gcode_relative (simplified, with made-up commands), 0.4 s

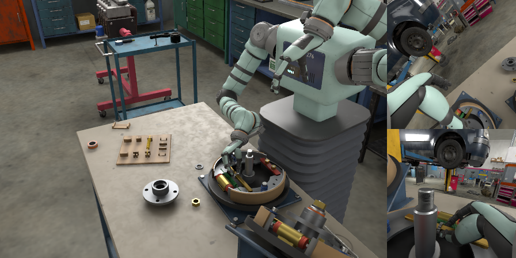R 428 70 76, 23 63 -74, 97 -15 17, 1, tips 17 30 105, 17 50 105, 6 38 53. L 444 281 479, 0 1 -100, -100 0 0, 81, tips 13 10 103, 18 -89 104, 3 -90 105. Base. Camera 1031 804 814, -45 -73 -51, -84 54 -3

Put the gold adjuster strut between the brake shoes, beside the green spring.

T1 G91 G1 X0.3 Y0.0 Z-0.1 A0.0 B0.0 C0.0 S4.2
T1 M100 (thumb) -2.4 -18.3 6.6
T1 M100 (index) 1.0 17.2 6.5
